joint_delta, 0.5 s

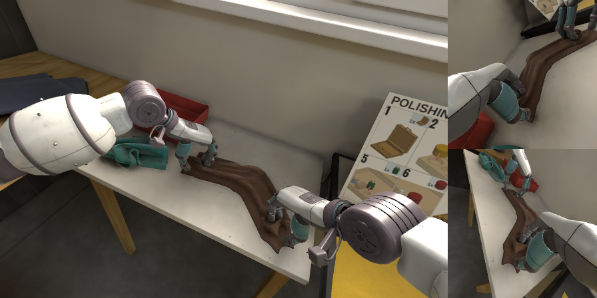R joints 85 61 -94 105 66 -29 6, 654 -235 28, 2 2 -100, 71 71 3, 43, tips 21 26 153, 30 89 155, 6 89 155. L joints 50 25 -37 95 39 -65 -4, 740 53 28, 3 -3 -100, -77 64 -4, 42, tips 22 -26 153, 30 -89 155, 5 -89 154. Torso joints 494. Base. Camera 335 -158 514, 70 23 -68, 40 -91 11

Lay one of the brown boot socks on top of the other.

R517514512525505471504499t500499500i500500500m500500500 L525509500509546475467501t500500500i500500500m499501500 B500500500
